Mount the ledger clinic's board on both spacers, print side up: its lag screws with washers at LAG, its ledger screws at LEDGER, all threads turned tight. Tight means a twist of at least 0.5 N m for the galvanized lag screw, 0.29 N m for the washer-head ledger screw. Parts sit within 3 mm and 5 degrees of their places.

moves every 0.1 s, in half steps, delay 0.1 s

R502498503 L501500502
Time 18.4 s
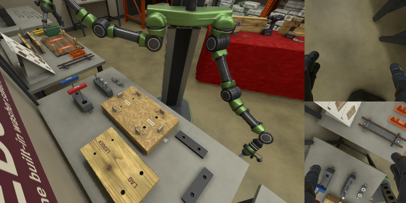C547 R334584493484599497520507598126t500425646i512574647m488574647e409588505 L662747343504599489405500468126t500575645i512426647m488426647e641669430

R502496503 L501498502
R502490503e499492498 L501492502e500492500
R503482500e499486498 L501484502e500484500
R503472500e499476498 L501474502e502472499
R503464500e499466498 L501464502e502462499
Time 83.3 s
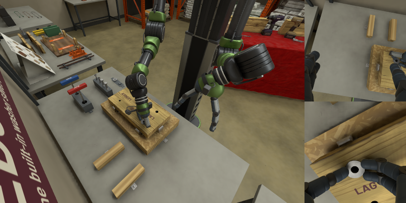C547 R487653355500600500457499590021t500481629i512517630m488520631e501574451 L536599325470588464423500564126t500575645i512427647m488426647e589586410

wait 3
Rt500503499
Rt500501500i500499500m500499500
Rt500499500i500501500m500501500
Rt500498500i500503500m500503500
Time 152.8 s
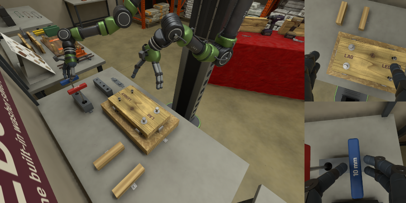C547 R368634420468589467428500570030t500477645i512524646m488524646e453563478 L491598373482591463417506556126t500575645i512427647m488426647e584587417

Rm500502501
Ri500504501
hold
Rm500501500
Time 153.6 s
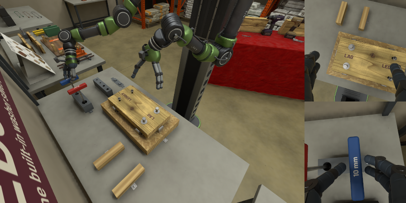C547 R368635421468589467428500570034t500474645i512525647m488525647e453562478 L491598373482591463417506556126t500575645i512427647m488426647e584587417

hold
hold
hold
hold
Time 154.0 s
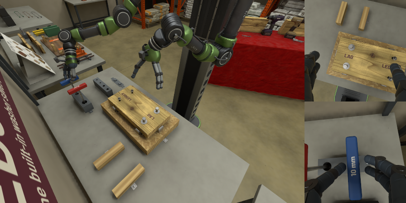C547 R368635421468589467428500570034t500474645i512525647m488525647e453562478 L491598373482591463417506556126t500575645i512427647m488426647e584587417

hold
hold
hold
hold
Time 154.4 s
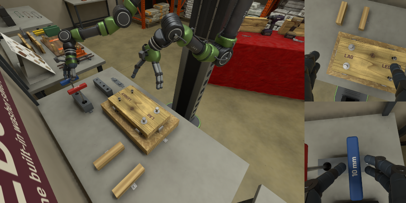C547 R368635421468589467428500570034t500474645i512525647m488525647e453562478 L491598373482591463417506556126t500575645i512427647m488426647e584587417

hold
hold
Rt500504500i500495500m500495500
hold
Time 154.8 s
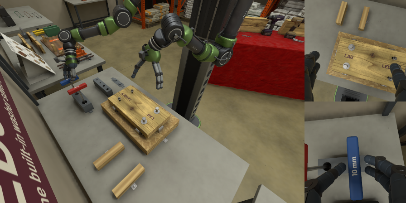C547 R368635421468589467428500570034t500474645i512525647m488525647e453562478 L491598373482591463417506556126t500575645i512427647m488426647e584587417

Rt500504500i500495500m500495500
Rt500504500i500495500m500495500
Rt500504500i500495500m500495500
Rt500504500i500495500m500495500
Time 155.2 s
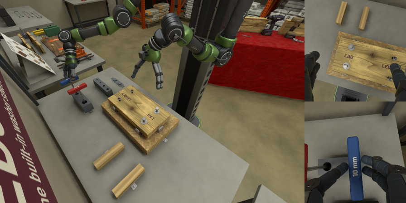C547 R368635421468589467428500570022t500479645i512519647m488519647e453562478 L491598373482591463417506556126t500575645i512427647m488426647e584587417

Rt500504500i500494500m500494500
Rt500502499i500498499m500498499
R504498499t500505498i500496498m500496498
Rt500509496i500494497m500494497
R504492499t500510496i500493497m500493497
R503476500
R503452500t500509497m500492497
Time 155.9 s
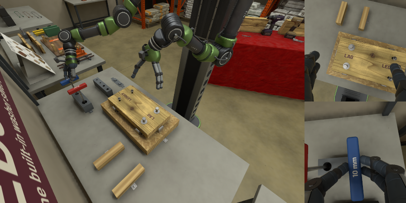C547 R368635420468589467428500570018t500482645i512516646m488516646e453562478 L490598373482591463417506556126t500575645i512427647m488426647e584587417

R503420500i500493498
R510396504
R531392514
R558400530
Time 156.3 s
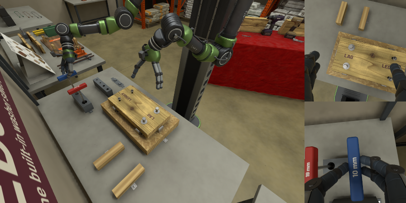C547 R369624420468589467428500570018t500482645i512516646m488516646e455564479 L490598373482591463417506556126t500575645i512427647m488426647e584587417

R589424545
R610440555
R625452557
R632458550
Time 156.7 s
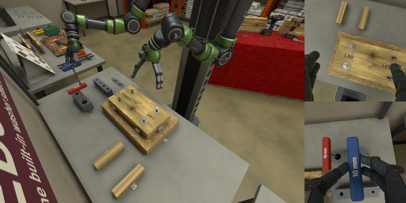C547 R381612427468589467428500570018t500482645i512516647m488516646e466573483 L490598373482591463417506556126t500575645i512427647m488426647e584587417

R637458526
R636456499
R631456465
R625456442
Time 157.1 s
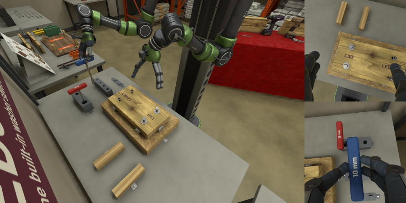C547 R401606431468589467428500570018t500482645i512516647m488516646e483581488 L491598373482591463417506556126t500575645i512427647m488426647e584587417

R621456426
R618456421
R618458418499500499500
R617462416
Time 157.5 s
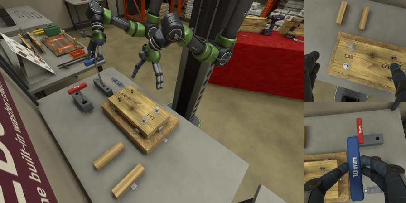C547 R419600420468589468428499570018t500482645i512516647m488516646e493584488 L491598373482591463417506556126t500575645i512427647m488426647e584587417

R616472412
R611480408
R607488406
R599496412
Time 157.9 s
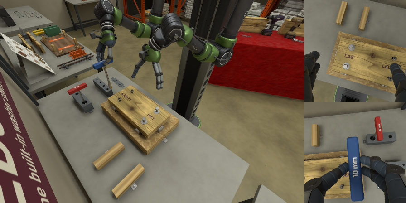C547 R436596406468589468429500570018t500482645i512516647m488516646e499585487 L491598373482591463417506556126t500575645i512427647m488426647e584587417

R580504427
R559510448
R536516471
R519518487
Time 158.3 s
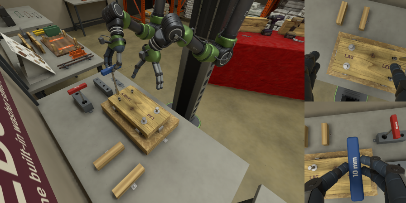C547 R448597395468589468429500570018t500482645i512516647m488516646e502586485 L491598373482591463417506556126t500575645i512427647m488426647e584587417

R507514496500500500500
R503508500
hold
hold
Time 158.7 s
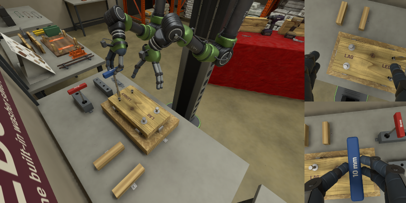C547 R449599394468589468429500570018t500482645i512516647m488516646e503586485 L491598373482591463417506556126t500575645i512427647m488426647e584587417

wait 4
R501498504
hold
hold
hold
R500506503
R496514504
R496518504500502500500
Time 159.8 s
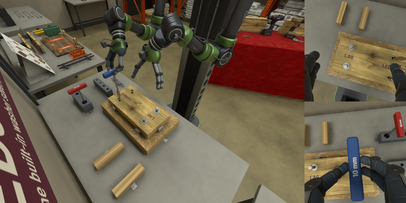C547 R449599394468589468429500570018t500482645i512516647m488516646e503586486 L491598373482591463417506556126t500575645i512427647m488426647e584587417

R497518503t500508498i500492497
R500518503
R503516503
R503512503
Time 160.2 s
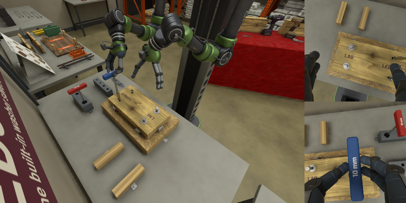C547 R448602394468589468429500571018t500481645i512516646m488516646e504586486 L491598373482591463417506556126t500575645i512427647m488426647e584587417

hold
hold
R501508501
hold
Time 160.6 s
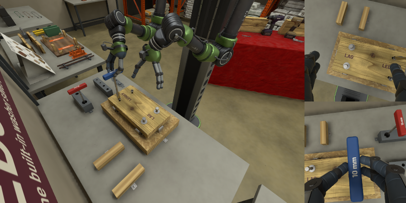C547 R448603394468589468429500571017t500481645i512516646m488516646e504586487 L491598373482591463417506556126t500575645i512427647m488426647e584587417

hold
R501492501
R501480501501498499500t500509497m500494498
R501474501
R501472501
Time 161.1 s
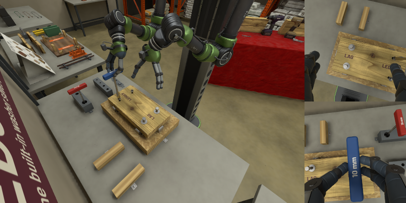C547 R448602394468589468429500570018t500481645i512516646m488516646e504586487 L491598373482591463417506556126t500575645i512427647m488426647e584587417

R504484501
R504496501
R504502501
hold
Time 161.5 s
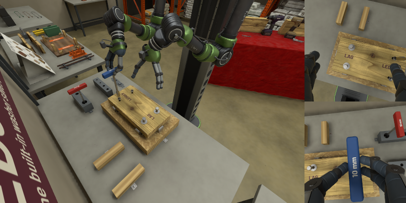C547 R448600394469589468429500570018t500481645i512516646m488516646e503586486 L491598373482591463417506556126t500575645i512427647m488426647e584587417

R501500501
hold
hold
R503502500
R504506499500502500500
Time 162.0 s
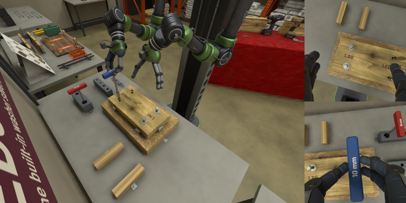C547 R448601394469589468429500570018t500481645i512516646m488516646e503586486 L491598373482591463417506556126t500575645i512427647m488426647e584587417

R504512499
R506514500
R504516501
R503516503
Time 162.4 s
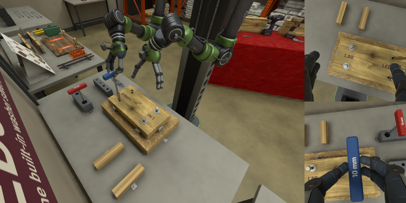C547 R448603394468589468429500571018t500481645i512516646m488516646e503586486 L491598373482591463417506556126t500575645i512427647m488426647e584587417

hold
R501506501
hold
hold
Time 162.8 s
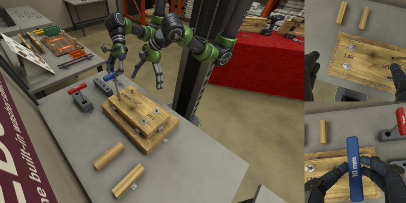C547 R448605394468589468429500571018t500481645i512516646m488516646e504586487 L491598373482591463417506556126t500575645i512427647m488426647e584587417

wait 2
Rt500507498i500495499m500495499 Lt500495500i500504500m500504500
Rt500502499i500498499m500498499 Li500505500m500505500
Rt500499500i500501500m500501500 Lt500495500
R501498501t500498500i500502500m500502500 Lt500496502i500502501m500502501
Rt500497500i500503500m500503500 Lt500484504i500511503m500511503
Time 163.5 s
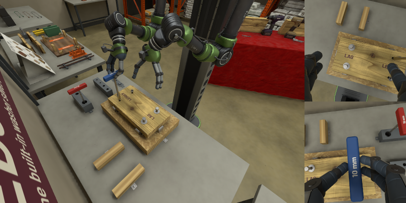C547 R448605394468589468429500571020t500480645i512517646m488517646e504586487 L491598373482591463417506556121t500570646i512432647m488431647e584587417

Rt500496500i500504500m500504500 Lt500496501i500503501m500503501
Rt500488500i500513500m500512500 Lt500488502i500509502m500509502
Rt500481500i500520500m500520500 Lt500482501i500514502m500514502
Rt500475500i500526500m500526500 Lt500508498i500495498m500496498
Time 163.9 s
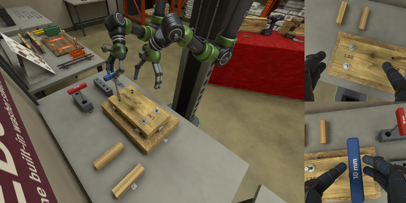C547 R448605394468589468429500571035t500472645i512525647m488524647e504586487 L491598373482591463417506556103t500559648i512439649m488438649e584587417

Rt500473500i500528500m500529500
Rt500472500i500529500m500529500 Lt500517496
Rt500478500i500524500m500524500 Li500494498m500494498
Ri500515499
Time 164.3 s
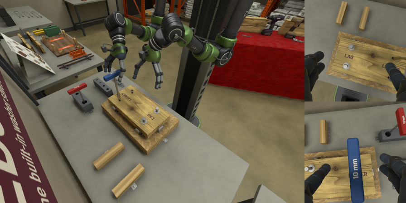C547 R448605394468589468429500571101t500440646i512558647m488558647e504586487 L491598373482591463417506556117t500568646i512434647m488434647e584587417

Rm500506499
hold
R501496501
R501494501 L499498504
R501478501 L483498514501498499500
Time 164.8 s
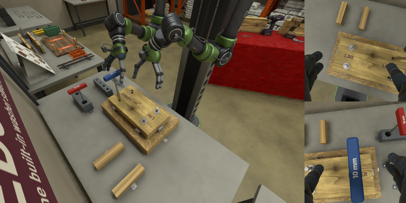C547 R448605394468589468429500571120t500431646i512568647m488567647e504586487 L491598373482591463417506556119t500569645i512432647m488432647e584587417

R500462503501500499500 L463496531503498497500
R490450507506506497500 L434492550506498494500
R476446510513514493500 L409488570510500493500
R460458514518522490500 L390488582511500492500
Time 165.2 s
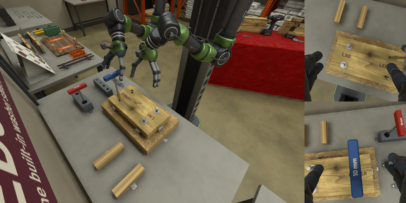C547 R448600394469590469430500571120t500431646i512568646m488568646e503586485 L486597376484592464417507555119t500569645i512432647m488432647e580586416

R452476516524526488500 L384490588513500493500
R457506517523522489500 L396504579510500493500
R469530514517518492500 L416522568509500494500
R483544511 L449538545506500497500
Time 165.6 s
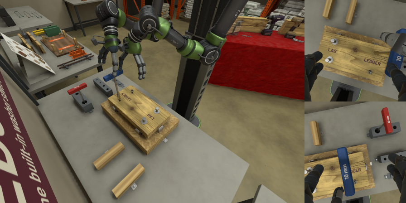C547 R442596396471594482438496579120t500431646i512568646m488568646e496583478 L469596389488594469417507555119t500569645i512432647m488432647e565583414

R490544507506506497500 L480546525
R473532512 L520536500
R452518522 L553522482
R440508542 L564508457
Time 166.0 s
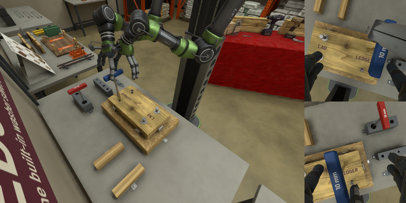C547 R438603398473596488442493581120t500431646i512568646m488568646e496583478 L463603394490595472417508555120t500569645i512432647m488432647e562582415

R446504562 L559504437
R471500579 L535502421
R499500588 L507500415
R532500581 L474500422
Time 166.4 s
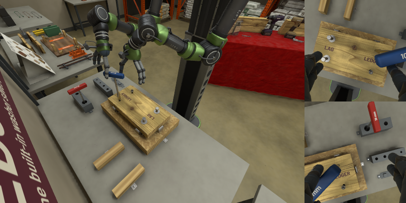C547 R430604405473596488442493581120t500431646i512568646m488568646e493583480 L472604386489595472417507556120t500569645i512432647m488432647e569584414

R557500567 L447498434
R577500539t500501499 L427498462
R588500512 L417498489
R585500478 L419500523
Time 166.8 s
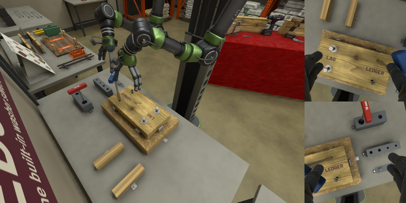C547 R436604416473595488442493581120t500431646i512568646m488568646e501586488 L466604375489595472417507556120t500569645i512432647m488432647e562581409

R568496461t500499500 L434496542
R528484483 L477484520
R483470517 L523470486t500501500
R435456528 L571458475
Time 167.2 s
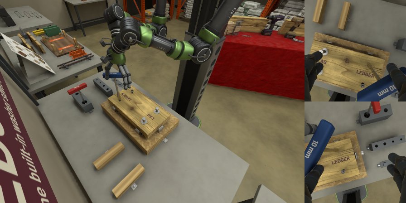C547 R447604413473595489442493581120t500431645i512568646m488568646e506586490 L455604379490595472417507555119t500569645i512432647m488432647e553578409

R405452512 L601454491
R407460468 L599460532
R430474429 L576474572
R484492404 L522494596
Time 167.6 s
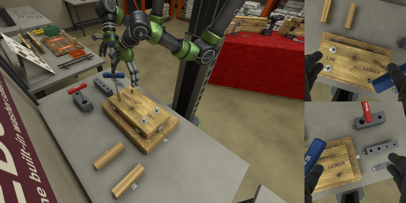C547 R435597415473596488442493581120t500431645i512568646m488568646e498585485 L466597377489595472417507556120t500570645i512432647m488432647e560581409

R532510401 L473512602
R543534424 L462536579
R526552458 L480552548
R489548500 L520546503
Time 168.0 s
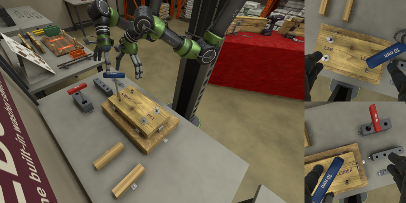C547 R435598401473596489442493581120t500431645i512568646m488568646e493582477 L467598391489595472417507556120t500570645i512432647m488432647e563582414

R461530535 L547530468
R458512566 L549512435
R474504587 L532504415
R509502592 L495500409t500499500
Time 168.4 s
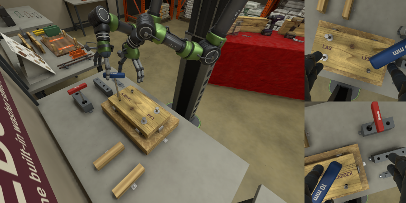C547 R431604403473596489442493581120t500431645i512568646m488568646e493583479 L470604389489595472417507556121t500570645i512432647m488432647e568584415

R541502585 L463500416
R571500559 L433500443
R592500528 L414500475
R593498487 L414500515
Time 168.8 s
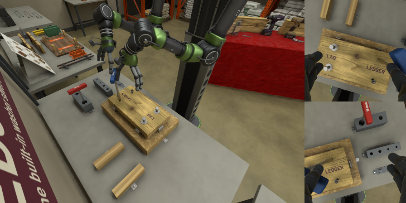C547 R434604416473595488442493581120t500431645i512568646m488568646e500586487 L467605376489595472417507556119t500569645i512432647m488432647e563582410

R580496464 L426496539
R536484482 L469484519t500501500
R487470515 L517470486
R436458526 L568456475
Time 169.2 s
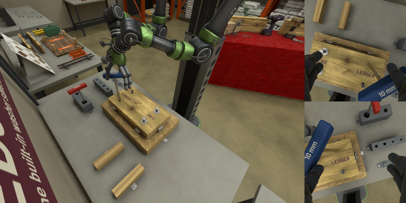C547 R446604413473595489442493581120t500431645i512568646m488568646e506586490 L455604379490595472417507555119t500569645i512432647m488432647e554578409

R405454512 L601452491
R407460468 L600460534
R430472429 L576474574
R484492404 L520494598
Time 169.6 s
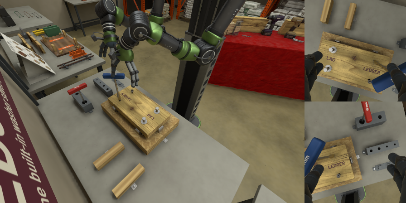C547 R435598415473596488442493581120t500431645i512568646m488568646e498585485 L466598377489595472417507556120t500569645i512432647m488432647e561581409

R531510400 L473512602
R543536424 L464536577
R526552458 L480552545
R489546500 L520548503
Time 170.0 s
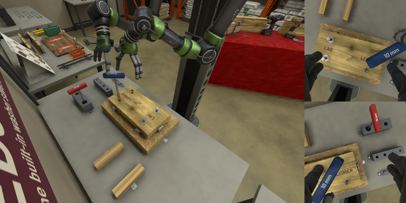C547 R435598400473596489442493581120t500431645i512568646m488568646e493582477 L467598391489595472417507556120t500569645i512432647m488432647e563582414

R461528535 L547530468
R458512566 L549512435
R474504587 L532504415
R509502592 L495502409
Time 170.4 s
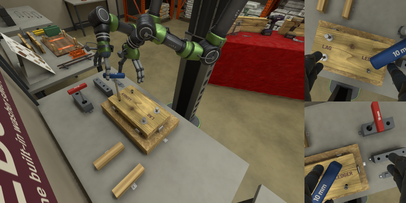C547 R431604403473596489442493581120t500431645i512568646m488568646e493583479 L470604389489595472417507556120t500570645i512432647m488432647e568584415

R541500585 L461500418
R573500560 L431500444
R592500528 L414498475
R593500487 L414498515
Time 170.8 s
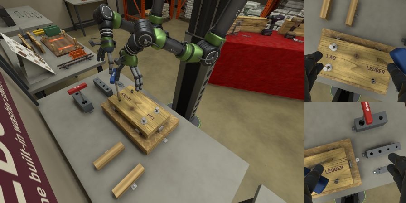C547 R434605416473595488442493581120t500431645i512568646m488568646e500586487 L467605376489595472417507556120t500569645i512432647m488432647e563582410

R582500458 L423498542
R558500457 L449500545
L471500531
hold
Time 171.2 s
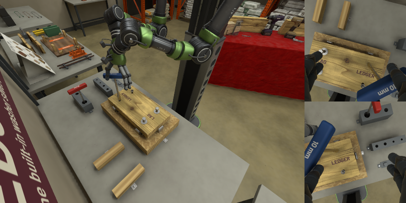C547 R447605412472595489442493581120t500431645i512568646m488568646e506586490 L455605379490595472417507555120t500569645i512432647m488432647e554578409

hold
hold
hold
hold
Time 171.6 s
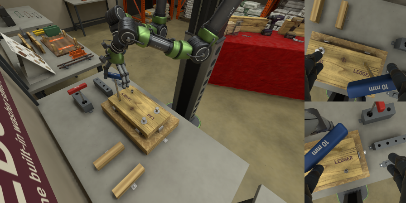C547 R449605411473596489442493581120t500431645i512568646m488568646e506586490 L453605381489595472417507555120t500569645i512432647m488432647e553578410

hold
R480484525 L524484476
R456470546 L549470455
R422456543 L584456457
